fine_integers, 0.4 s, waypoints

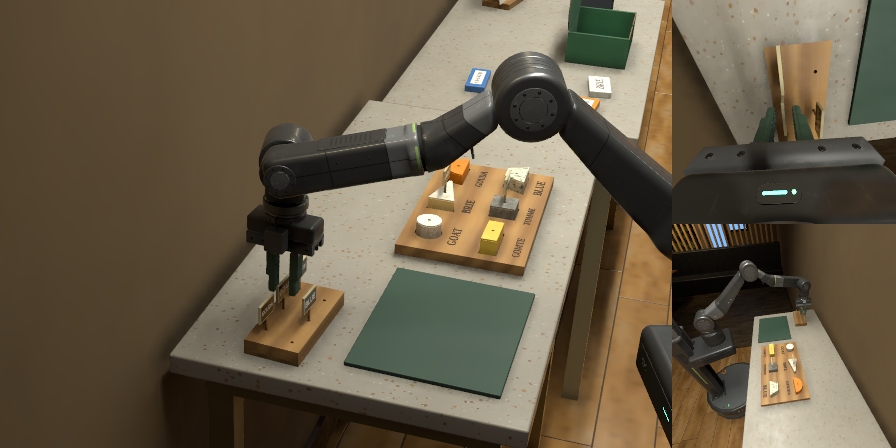R 752 -108 68, 1 3 -100, -92 38 0, 24. Base. Camera 717 1394 991, -3 -88 -48, -100 1 3
75206,-10837,6844,-17270,25897,312,2381,0,0,0

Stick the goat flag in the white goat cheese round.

75195,-10818,7143,-17264,25890,295,0,-1,-8,0
